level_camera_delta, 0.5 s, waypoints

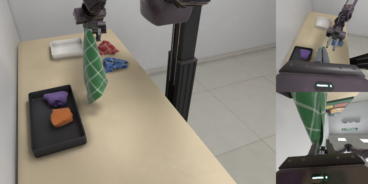R -205 461 1070, 14 3 -99, 99 0 14, 28. L -224 376 993, -34 67 66, 89 0 45, 2. Base. Camera 803, 0 60 80, 100 0 0

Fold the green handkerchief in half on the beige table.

R521504479493537501500 L500500500500500500501 B500500500
